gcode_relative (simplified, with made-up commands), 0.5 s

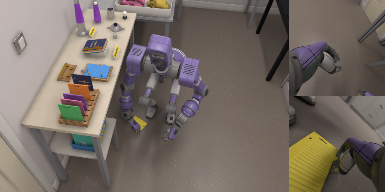R 253 -170 0, 6 -2 -100, 30 95 0, 8, tips 18 27 106, 18 57 108, 6 43 69, -10 41 61. L 400 108 290, -7 -69 -72, -87 -32 39, 19, tips 15 -30 124, 23 -64 126, 6 -64 125, -10 -40 66. Base. Camera 1440 267 2012, -61 -19 -77, -31 95 2

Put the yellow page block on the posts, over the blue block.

T1 G91 G1 X18.8 Y17.0 Z9.7 A-1.0 B-4.0 C3.8 S5.0
T1 M100 (thumb) 1.0 0.4 0.3
T1 M100 (middle) 0.1 0.0 -0.9
T2 G91 G1 X-7.4 Y9.5 Z-35.4 A-3.1 B1.0 C2.0 S20.1
